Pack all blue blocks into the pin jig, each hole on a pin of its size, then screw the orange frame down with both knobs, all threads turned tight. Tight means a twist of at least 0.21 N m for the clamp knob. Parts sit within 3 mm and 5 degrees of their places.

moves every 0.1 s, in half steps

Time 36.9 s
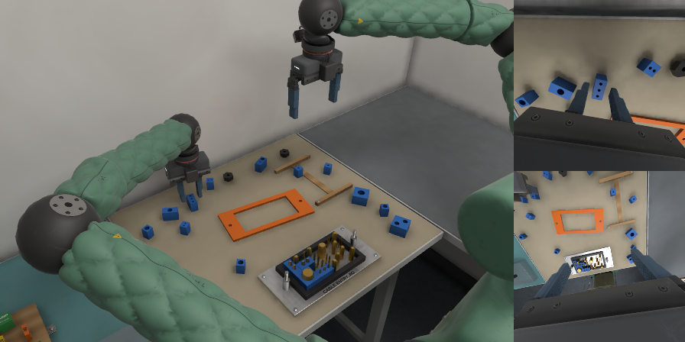C538 R530632477500600500580500559110e652599503 L451708485500600500591500541037e427619365

L501510498
hold
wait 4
L501496498500500500463
hold
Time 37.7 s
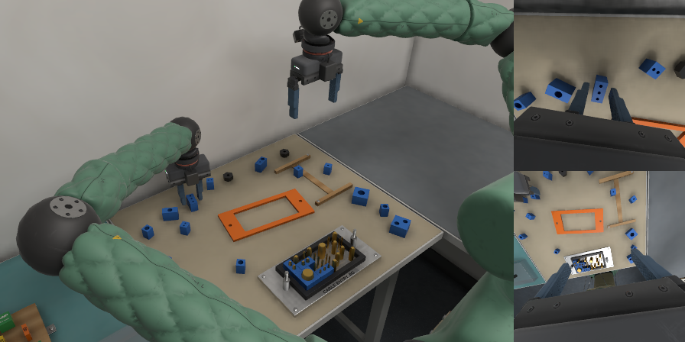C538 R530632477500600500580500559110e652599503 L451709485500600500591500541037e426620365

hold
hold
hold
hold
L503490497
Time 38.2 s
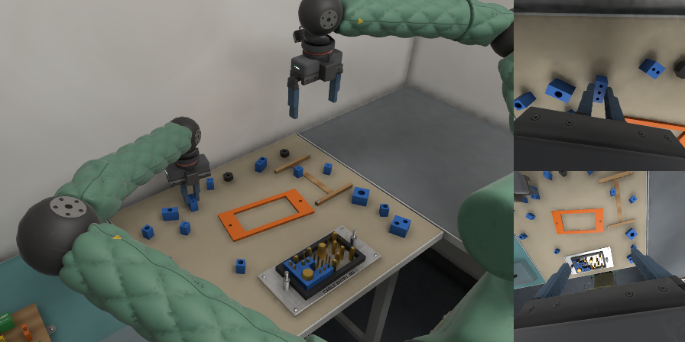C538 R530632477500600500580500559110e652599503 L451709485500600500591500541020e426620365

L507474494e506496507
L523458482e506482496
L552444462500498500500e505472485
L577442444500496500500e502466475
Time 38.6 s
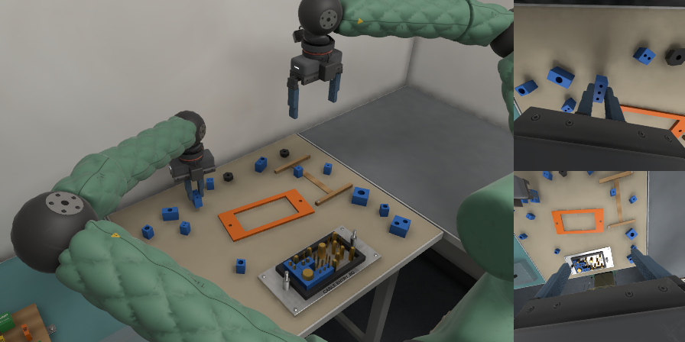C538 R530632477500600500580500559110e652599503 L457702481500600500591500542020e427614361

L596450431500492500500e503466473
L604464423501490498500e506468476
L609472421499490497500e508470482
L608478423498490499500e509474489
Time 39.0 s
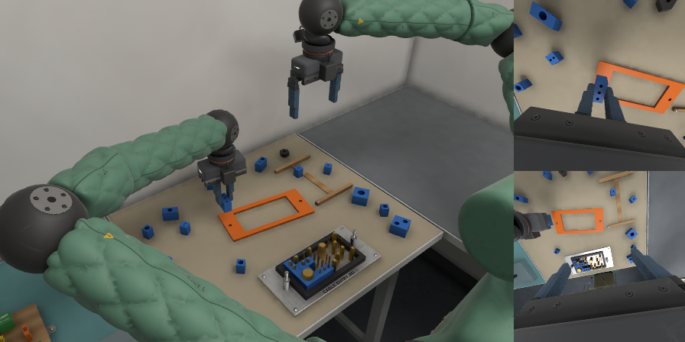C538 R530632477500600500580500559110e652599503 L479693465500600501588500547020e428605353

L611484422498490499500e511474494
L610488419499490497500e514474497
L612490418499490497500e516472503
L609494421500492500500e519474511
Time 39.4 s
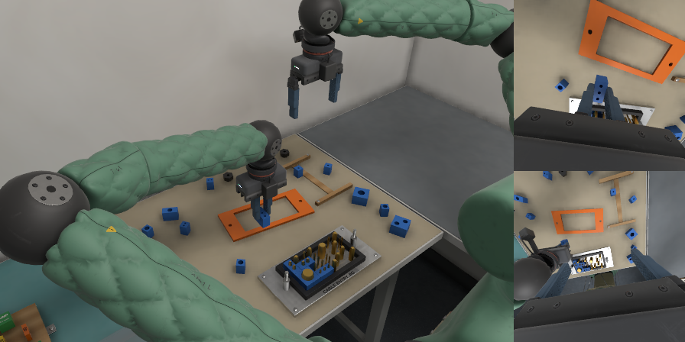C538 R530632477500600500580500559110e651599503 L503691448500600500584500554020e432597351

L611498422500492500500e524472519
L607504425498492499500e526474526
L599508430499494497500e526478531
L580512443499496497500e523486532
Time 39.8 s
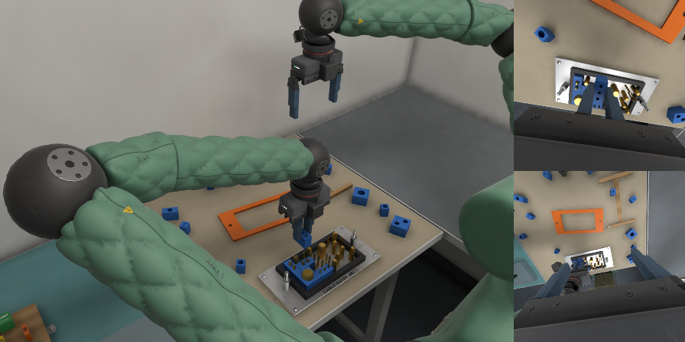C538 R530632477500600500580500559110e651599503 L525692432499600500581500559020e438589354

L548512464
L524512480
L508504491
hold
